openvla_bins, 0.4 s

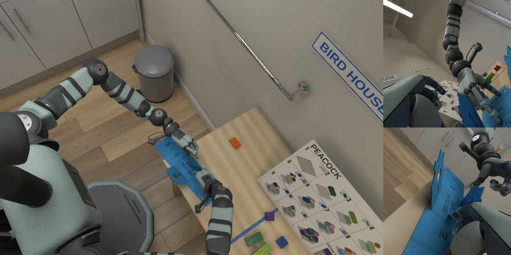R 33 219 1131, -8 38 92, -43 -85 31, 58, tips 13 -10 103, 13 85 105, 5 37 63, -9 34 56. L 7 110 1096, 53 73 42, -51 -12 85, 37, tips 12 -5 95, 13 -73 95, 5 -37 63, -8 -34 56. Base. Camera 1135, 6 -38 -92

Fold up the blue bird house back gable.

128 128 128 128 128 128 136 128 128 128 128 128 128 128 128 128 128 128 128 98 88 149 145 89 108 118 128 128 127 128 128 128 128 128 128 128 128 128 128 128 128
